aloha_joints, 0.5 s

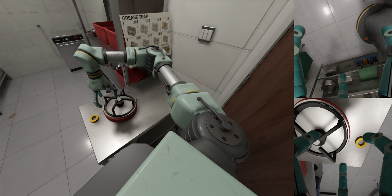R joints 94 36 -86 95 -126 117 140, 523 -181 202, 0 1 -100, 49 87 1, 89, tips 0 -58 147, 43 25 147, -43 25 147. L joints 105 64 -84 117 -123 130 -83, 404 331 271, 0 0 -100, 0 -100 0, 142, tips 0 82 147, 71 -41 147, -71 -41 147. Torso joints 361. Base. Head -47 45. Camera 82 -58 599, 49 -52 -70, -73 -69 0
[1.826, 1.120, -1.471, 2.035, -2.145, 2.277, -1.446, 1.00, 0.000, 0.082, 0.147, 0.071, -0.041, 0.147, -0.071, -0.041, 0.147, 1.643, 0.626, -1.503, 1.663, -2.193, 2.050, 2.439, 0.63, 0.000, -0.058, 0.147, 0.043, 0.025, 0.147, -0.043, 0.025, 0.147, 0.361, 0.000, 0.000, 0.000, -0.814, 0.779]

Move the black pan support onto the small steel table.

[1.826, 1.119, -1.471, 2.035, -2.146, 2.277, -1.446, 1.00, 0.000, 0.082, 0.147, 0.071, -0.041, 0.147, -0.071, -0.041, 0.147, 1.601, 0.733, -1.519, 1.364, -2.232, 2.010, 2.451, 0.37, 0.000, -0.039, 0.147, 0.027, 0.016, 0.147, -0.027, 0.016, 0.147, 0.361, 0.000, 0.000, 0.000, -0.812, 0.779]
